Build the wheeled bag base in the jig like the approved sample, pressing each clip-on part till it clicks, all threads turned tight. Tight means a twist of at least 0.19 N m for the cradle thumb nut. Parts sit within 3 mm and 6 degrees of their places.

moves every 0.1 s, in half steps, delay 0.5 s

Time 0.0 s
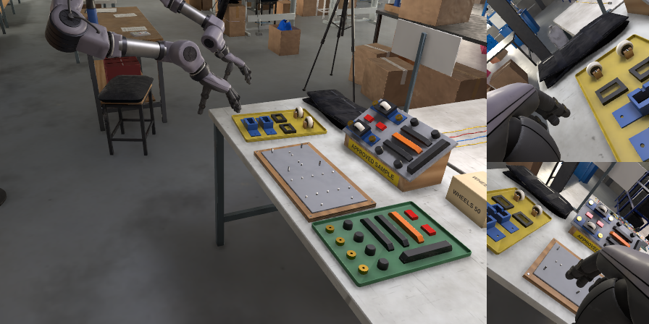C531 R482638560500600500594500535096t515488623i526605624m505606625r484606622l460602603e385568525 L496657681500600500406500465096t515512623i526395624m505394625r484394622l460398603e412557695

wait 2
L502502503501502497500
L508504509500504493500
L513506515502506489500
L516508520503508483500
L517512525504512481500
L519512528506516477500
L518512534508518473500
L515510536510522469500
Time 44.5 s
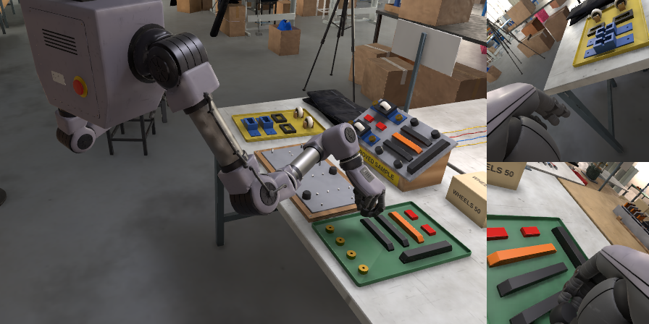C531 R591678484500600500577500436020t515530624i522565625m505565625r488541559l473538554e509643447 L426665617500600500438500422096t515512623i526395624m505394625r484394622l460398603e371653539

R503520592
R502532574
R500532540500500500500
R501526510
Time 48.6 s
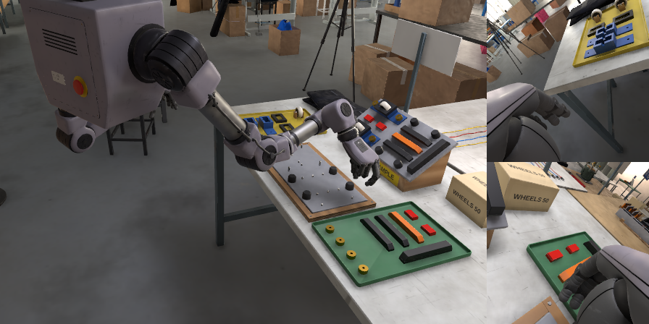C531 R598675515505600503569498428030t514524624i522569625m505570625r488542560l473539555e512637484 L426665618500600500438500422096t515512623i526395624m505394625r484394622l460398603e371653539

R543498402504520492500
R543502404506518492500
R545508404506518492500
R541514408504518492500
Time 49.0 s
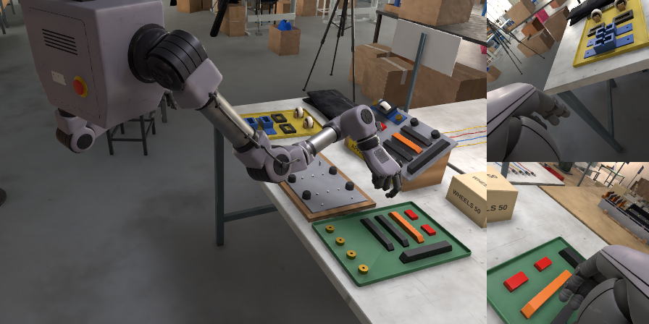C531 R608671494511599506558499418030t515524624i522569625m505569625r489540565l473538559e519636468 L426665617500600500438500422096t515512623i526395624m505394625r484394622l460398603e371653539

R536526418504518492500
R529536434504516494500
R516536463502510496500
R505528490
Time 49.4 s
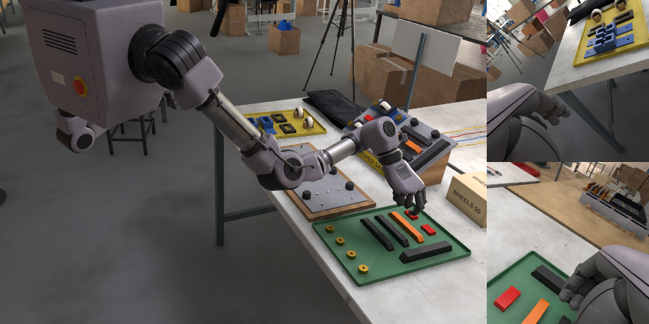C531 R618671473517598508546499411030t515524624i522569625m505569625r489540566l473537559e525631454 L426665618500600500438500422096t515512623i526395624m505394625r484394622l460398603e371653539

R498516502
hold
hold
hold
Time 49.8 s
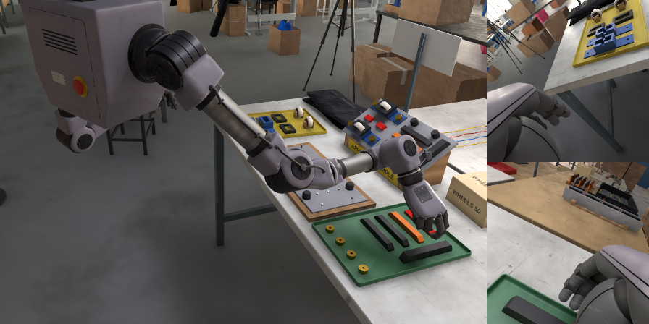C531 R627676456523597509534500406030t515524624i522569625m505569625r489540566l473537559e528627448 L426665617500600500438500422096t515512623i526395624m505394625r484394622l460398603e371653539

R502520500
R504540500
R502544500
R500540500t500501500i500499500m500499500
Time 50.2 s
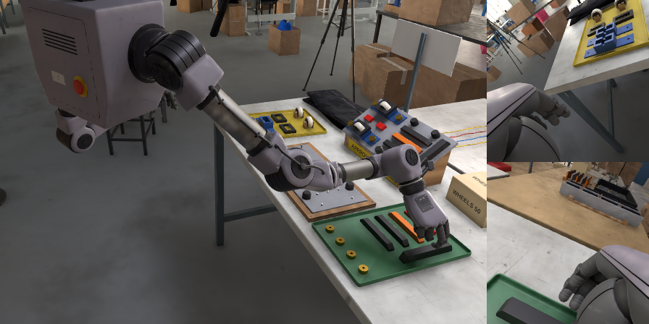C531 R627680454524597509533500405030t515524624i522569625m505569625r489540566l473537559e528628449 L426665618500600500438500422096t515512623i526395624m505394625r484394622l460398603e371653539

R500530500t500504500i500496500m500496500
R500520500
R500510500t500504500i500496500m500496500
Rt500504500i500496500m500496500
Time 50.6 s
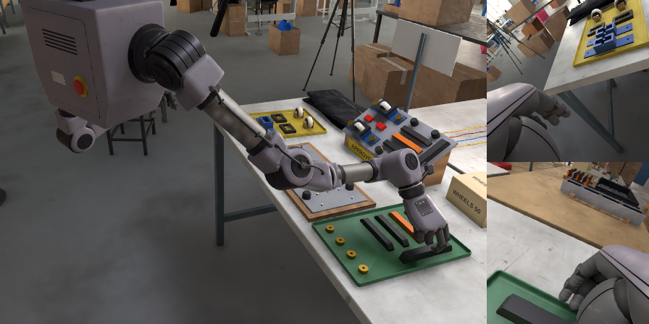C531 R628684454524597509533500406030t515524624i522569625m505569625r489540566l473537559e529628452 L426665617500600500438500422096t515512623i526395624m505394625r484394622l460398603e371653539

Ri500496500m500496500
R500500500t500499500i500496500m500498500
Rt500503499i500499499
Rt501511497i500497499m500496498r500500498l500500498
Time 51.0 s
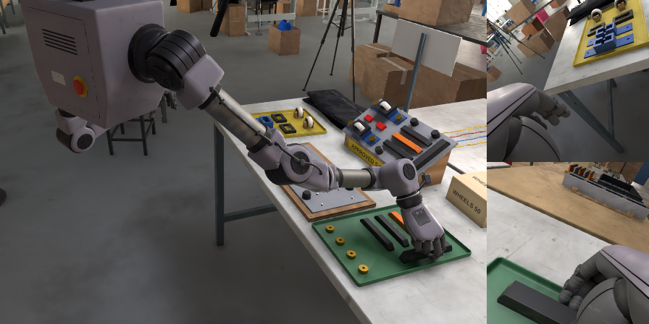C531 R628691454524597509533500406024t515527624i522567625m505566625r489540566l473537559e529628456 L426665617500600500438500422096t515512623i526395624m505394625r484394622l460398603e371653539

R500498500t502519494i500494498m500493497r500500497
R500486500t502520494i499492498m500491496l500500497
R498472502i499490497r500500497
R481458521m500490496r500500497l500500498
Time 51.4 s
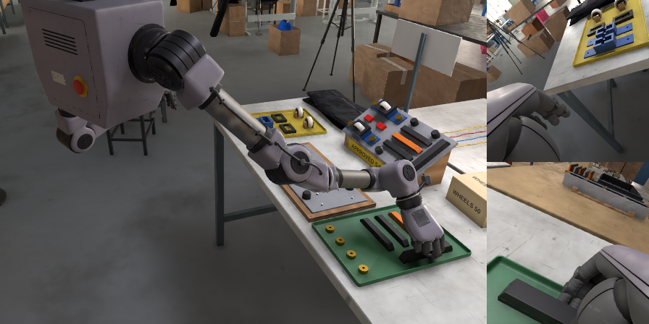C531 R628691454524597509533500406020t515528624i522563625m505563625r489540566l473537559e529628456 L426665617500600500438500422096t515512623i526395624m505394625r484394622l460398603e371653539

R460452544l500500498
R441458563500498500500r500500497l500500498
R434468574
R428476580r500501497l500501498
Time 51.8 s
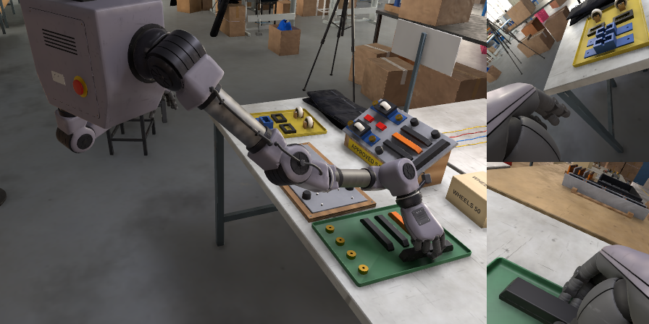C531 R628689454525597509533500405017t516531624i522564625m505563625r489540563l473537557e529628455 L426665618500600500438500422096t515512623i526395624m505394625r484394622l460398603e371653539

R428480580
R428484582500498502500
R428488582t501517494r500501498l500501498
R426490582
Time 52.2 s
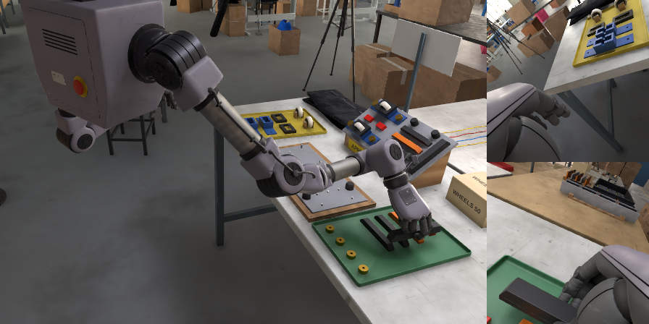C531 R618680464525596509533500406017t516531624i522563625m505563625r489540560l473537555e524632449 L426665617500600500438500422096t515512623i526395624m505394625r484394622l460398603e371653539

R426494582
R428500580
R430506580r500501500l500501499
R438520571500498500500
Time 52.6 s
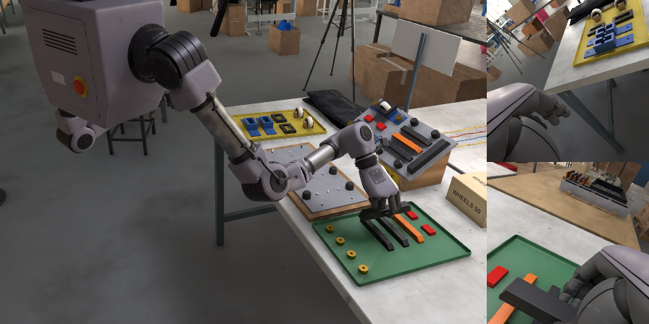C531 R602676481525597509534500406017t516531624i522563625m505563625r488541558l473538553e516639454 L426665617500600500438500422096t515512623i526395624m505394625r484394622l460398603e371653539

R451532555
R472532532
R491526511
R500514500
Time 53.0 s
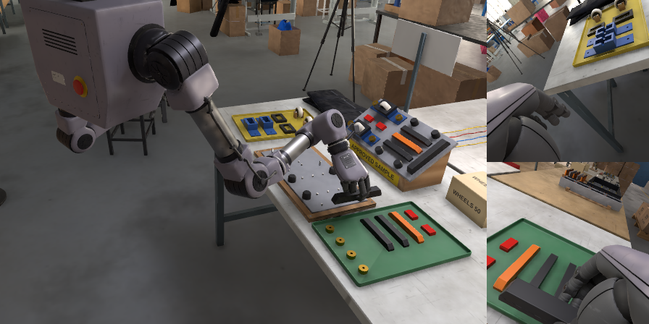C531 R586675498525597509534500406017t515531624i522563625m505563625r488542556l472539551e505645467 L426665617500600500438500422096t515512623i526395624m505394625r484394622l460398603e371653539

hold
hold
hold
R502508500496498496500
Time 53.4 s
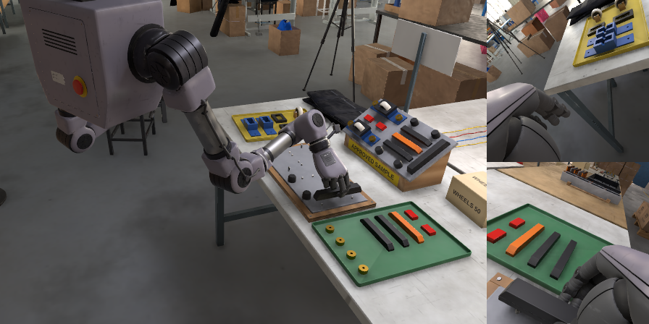C531 R577681508525597509535500406017t515531624i522563625m505563625r488543556l472540551e495647476 L426665618500600500438500422096t515512623i526395624m505394625r484394622l460398603e371653539

R502514502494496492500
R500516502
R500514500
R502512500500500498500
R502512500
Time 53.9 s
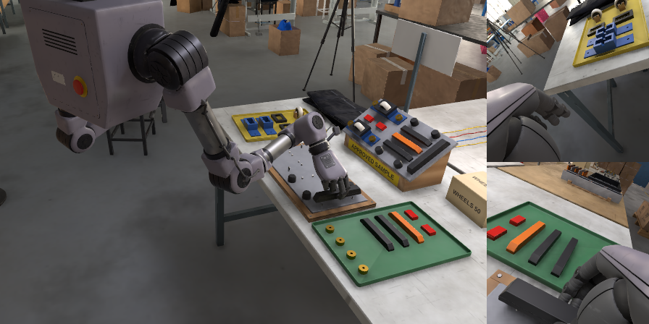C531 R577682508524597509535500406017t515531624i522563625m505563625r488543556l472540550e494648476 L426665618500600500438500422096t515512623i526395624m505394625r484394622l460398603e371653539

R500508500
R500502500
hold
hold
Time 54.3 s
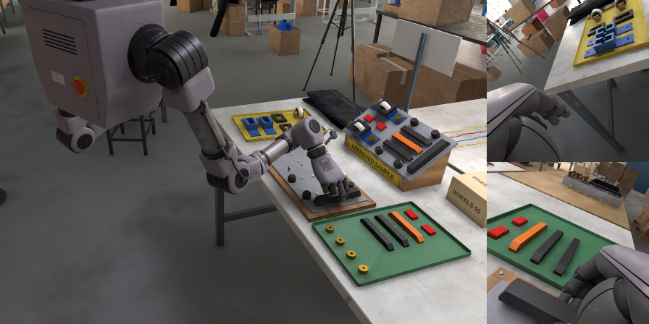C531 R578685508528596507537496407017t515531624i522563625m505563625r488543556l472540550e493648477 L426665617500600500438500422096t515512623i526395624m505394625r484394622l460398603e371653539

R498508500t503529488i499485494m500485493l500500501
R496518498t505541478i498477490m500478488
R490528499t506542477
R484540499i498477490
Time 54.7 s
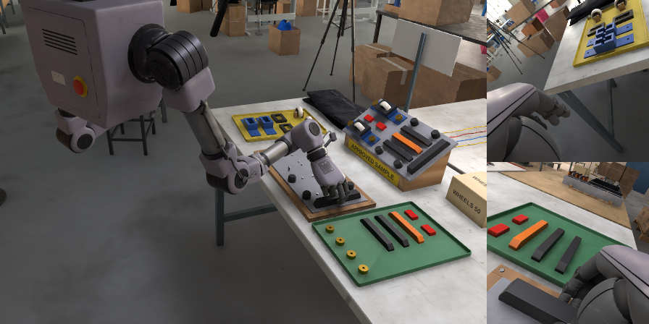C531 R578687508528596506537495407017t515531624i522563625m505563625r488543556l472540550e493648477 L426665617500600500438500422096t515512623i526395624m505394625r484394622l460398603e371653539

R484540497t506542477
Rl500500499
R486538497
hold
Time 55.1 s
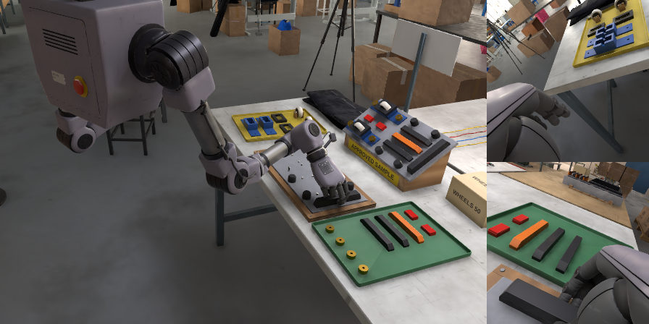C531 R578688508529595507537495407015t515532623i522562625m505562624r488543556l472540551e492648477 L426665618500600500438500422096t515512623i526395624m505394625r484394622l460398603e371653539

R486536497t504533485i499482494m500483493
R494520498t501512496i499494498m500494498
R500504500t500499500i500501500m500499500
R500502500m500500499
R500500500m500500499
R500488500t500500499i500501500m500501500
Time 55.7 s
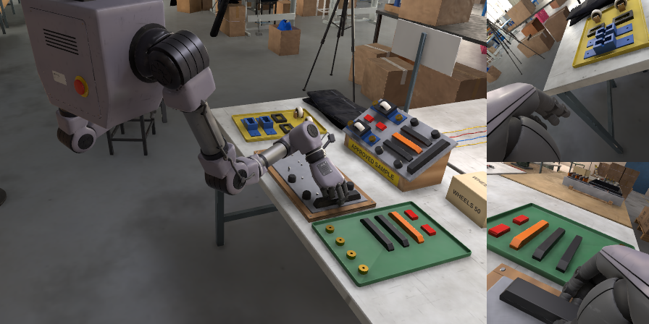C531 R578688509531595507537495407015t516533623i522563625m505562624r488543556l472540551e491649476 L426665618500600500438500422096t515512623i526395624m505394625r484394622l460398603e371653539

R500476500500498502500t500498500i500503500m500502500
R504466496498484502500t500497500i500503500m500503500
R509464489498470504500t500498500
R513468479498464506500t500498500i500501500m500501500r500499503l500499503
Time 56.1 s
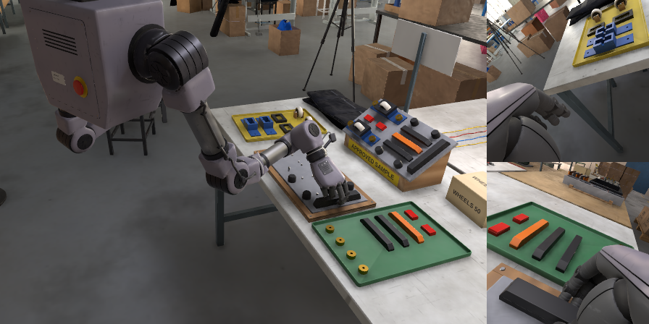C531 R578688508529596507537495407019t516530623i522565625m505564625r488543556l472540550e492648477 L426665617500600500438500422096t515512623i526395624m505394625r484394622l460398603e371653539

R515474473496464508500t500499501i500499500m500500501r500499505l500499504
R519478471496464506500i500499500m500500501r500499505l500499505
R521480471496464506500t500499501i500500501r500499505l500499505
R520484469496464506500i500501500m500501500r500499505l500499504
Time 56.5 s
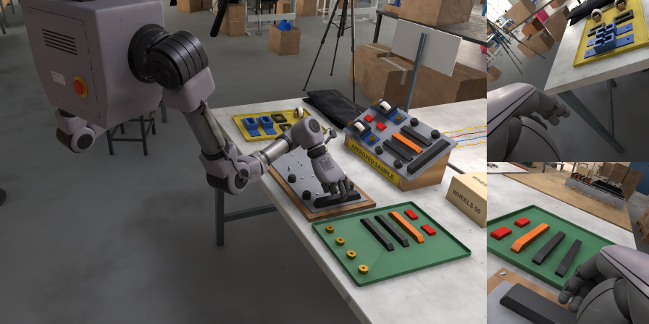C531 R578683508527596507541495409023t516528623i522567625m505566624r488543556l472540550e493648476 L426665618500600500438500422096t515512623i526395624m505394625r484394622l460398603e371653539

R520488467496464504500r500498504l500499504
R520490467496462504500
R520492467494464504500
R522494465494464504500
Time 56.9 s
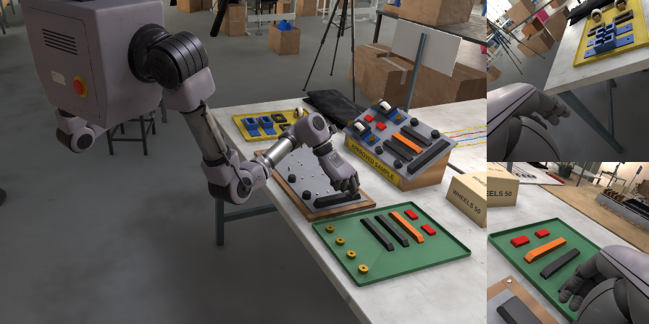C531 R581677504520597512564496423026t515526624i522567625m505567625r488542560l473539554e495649465 L426665618500600500438500422096t515512623i526395624m505394625r484394622l460398603e371653539

R522496465494464504500
R522496465494464504500
R520496467494464504500
R520498467494464502500
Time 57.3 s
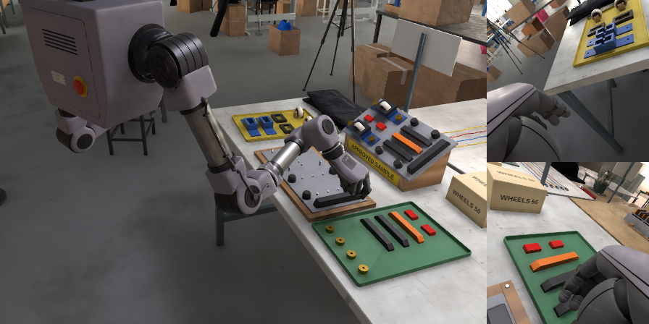C531 R585675497512598513583497444027t515526624i522568625m505568625r489540565l473538559e500647450 L426665617500600500438500422096t515512623i526395624m505394625r484394622l460398603e371653539

R520500467496464502500
R522502467494464502500
R522504467494464500500
R520508469494464500500
